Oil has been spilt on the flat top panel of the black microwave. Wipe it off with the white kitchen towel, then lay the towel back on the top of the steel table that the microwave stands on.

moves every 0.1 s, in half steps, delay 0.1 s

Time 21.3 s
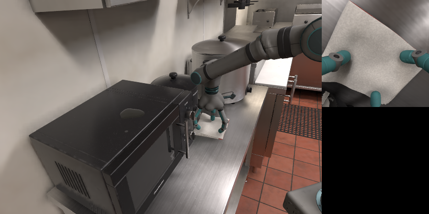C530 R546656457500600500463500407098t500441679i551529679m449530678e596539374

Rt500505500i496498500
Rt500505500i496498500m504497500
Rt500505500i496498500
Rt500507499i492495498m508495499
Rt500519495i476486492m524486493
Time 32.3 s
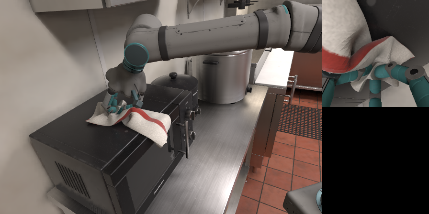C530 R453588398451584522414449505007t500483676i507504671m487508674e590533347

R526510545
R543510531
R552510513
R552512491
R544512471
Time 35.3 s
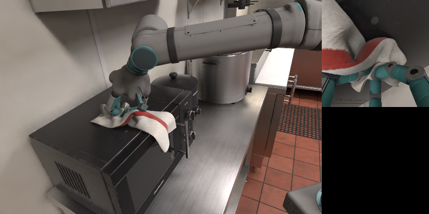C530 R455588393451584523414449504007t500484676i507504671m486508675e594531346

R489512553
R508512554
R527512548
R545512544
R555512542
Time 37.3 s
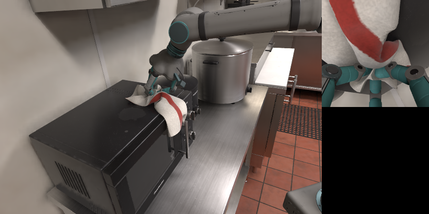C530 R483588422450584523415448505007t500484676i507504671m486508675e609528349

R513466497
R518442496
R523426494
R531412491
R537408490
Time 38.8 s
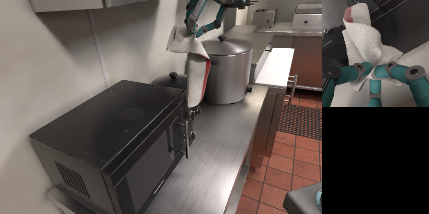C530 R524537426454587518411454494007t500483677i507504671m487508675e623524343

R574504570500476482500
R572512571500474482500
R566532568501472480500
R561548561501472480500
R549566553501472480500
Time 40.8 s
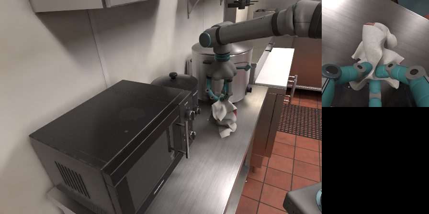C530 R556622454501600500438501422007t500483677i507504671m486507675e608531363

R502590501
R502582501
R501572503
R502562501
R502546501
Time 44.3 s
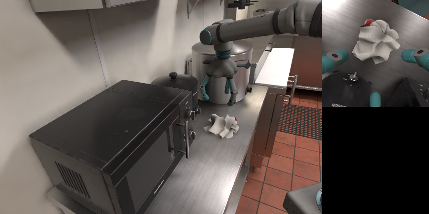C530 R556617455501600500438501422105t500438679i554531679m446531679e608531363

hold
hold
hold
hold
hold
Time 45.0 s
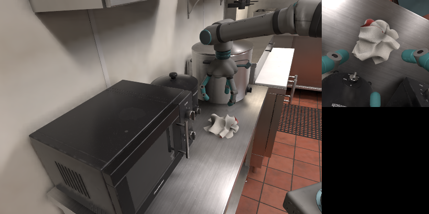C530 R556617455501600500438501422105t500438679i554531679m446531679e608531363

done
